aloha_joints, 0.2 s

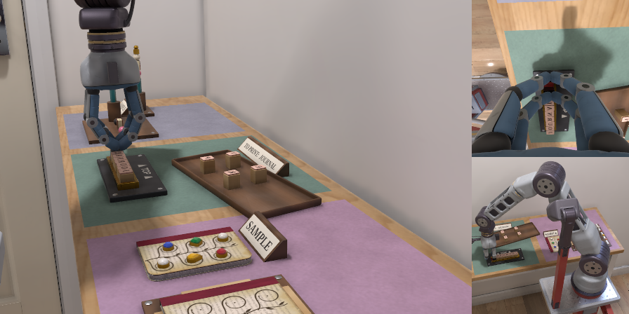R joints -58 28 112 -1 40 59, 578 428 43, 1 -1 -100, 100 0 1, 0, tips 18 -6 147, 18 6 147, -18 7 145, -18 -4 144. Torso joints 322. Camera 488 -463 288, 31 90 -30, 95 -33 -1
[-1.014, 0.492, 1.953, -0.016, 0.702, 1.027, 0.00, 0.018, -0.006, 0.147, 0.018, 0.006, 0.147, -0.018, 0.007, 0.145, -0.018, -0.004, 0.144, 0.322]

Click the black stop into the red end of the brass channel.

[-1.014, 0.490, 1.955, -0.016, 0.703, 1.029, 0.00, 0.018, -0.003, 0.145, 0.018, 0.000, 0.145, -0.018, 0.003, 0.144, -0.018, -0.001, 0.144, 0.321]
